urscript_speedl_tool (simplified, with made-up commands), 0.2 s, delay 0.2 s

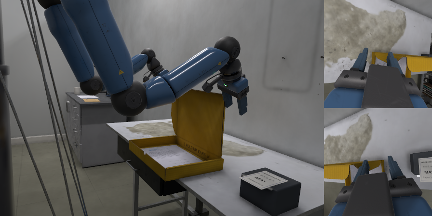R 262 114 825, 33 82 47, 52 25 -81, 56. L 55 115 1217, 57 82 1, 38 -25 -89, 56. Base. Camera 1087, 1 15 99, 100 -4 0

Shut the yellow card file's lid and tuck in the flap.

right: speedl(in_tool([-0.010, -0.034, 0.002, 0.00, 0.00, 0.00]), a=5)
right: rq_move(103)
left: speedl(in_tool([-0.011, 0.030, 0.004, 0.00, 0.00, 0.00]), a=5)
left: rq_move(102)
set_base([0.000, 0.000, 0.00])
